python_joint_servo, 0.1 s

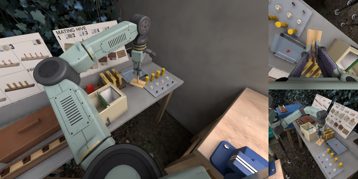R joints -31 106 74 97 71 103 56, 687 -171 193, 0 0 -100, -81 59 0, 10. Torso joints 618. Base. Camera 233 -21 548, 66 -18 -73, -26 -96 0
arm.servo_j([-0.541, 1.856, 1.298, 1.691, 1.245, 1.791, 0.975])
arm.gripper.move(0.010)
torso.move(0.618)
base.move(0.000, 0.000, 0.000)

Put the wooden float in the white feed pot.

arm.servo_j([-0.639, 1.889, 1.195, 1.718, 1.182, 1.869, 1.096])
arm.gripper.move(0.008)
